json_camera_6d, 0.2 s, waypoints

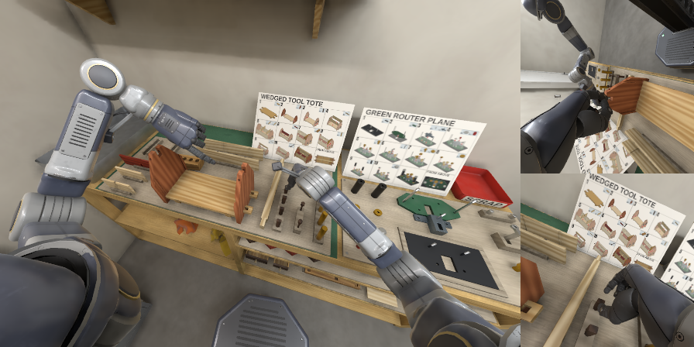R 110 37 670, -25 51 82, 33 -76 57, 11, tips 15 28 124, 15 65 126, 6 44 74, -10 40 66, -21 39 60. L -177 -79 514, 26 16 95, -78 -54 31, 0, tips 33 -78 94, 29 -110 122, 5 -40 64, -9 -37 59, -22 -37 55. Base. Head 9 49. Camera 624, 0 -66 -75
{"right": {"position": [0.110, 0.037, 0.670], "rotation": [-0.910, -0.414, -0.025, 0.329, -0.756, 0.566], "gripper": 0.011, "thumb": [0.015, 0.028, 0.124], "index": [0.015, 0.065, 0.126], "middle": [0.006, 0.044, 0.074], "ring": [-0.010, 0.040, 0.066], "little": [-0.021, 0.039, 0.060]}, "left": {"position": [-0.177, -0.079, 0.514], "rotation": [-0.567, 0.824, 0.013, -0.781, -0.543, 0.309], "gripper": 0.000, "thumb": [0.033, -0.078, 0.094], "index": [0.029, -0.110, 0.122], "middle": [0.005, -0.040, 0.064], "ring": [-0.009, -0.037, 0.059], "little": [-0.022, -0.037, 0.055]}, "base": [0.000, 0.000, 0.000], "head": [0.151, 0.850]}

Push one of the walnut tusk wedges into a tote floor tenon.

{"right": {"position": [0.111, 0.048, 0.681], "rotation": [-0.910, -0.414, -0.024, 0.329, -0.755, 0.567], "gripper": 0.011, "thumb": [0.015, 0.028, 0.124], "index": [0.015, 0.066, 0.126], "middle": [0.006, 0.044, 0.074], "ring": [-0.010, 0.040, 0.066], "little": [-0.021, 0.039, 0.059]}, "left": {"position": [-0.177, -0.079, 0.514], "rotation": [-0.567, 0.823, 0.013, -0.781, -0.543, 0.308], "gripper": 0.000, "thumb": [0.033, -0.078, 0.094], "index": [0.029, -0.110, 0.121], "middle": [0.005, -0.040, 0.064], "ring": [-0.009, -0.037, 0.058], "little": [-0.021, -0.037, 0.055]}, "base": [0.000, 0.000, 0.000], "head": [0.152, 0.850]}
